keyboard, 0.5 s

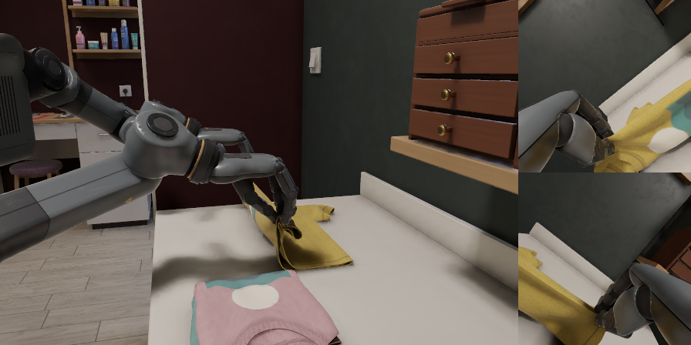R 29 218 622, 45 89 11, 86 -46 20, 0, tips 15 38 124, 24 50 125, 6 52 126, -13 48 121. L -33 219 888, 45 89 11, -86 47 -19, 0, tips 16 -37 124, 24 -52 125, 6 -51 126, -13 -48 121. Base. Camera 310, 0 24 97, 100 1 0

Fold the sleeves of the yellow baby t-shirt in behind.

R> a30 f28 s6 k1 j3 L> a29 f28 s7 j3
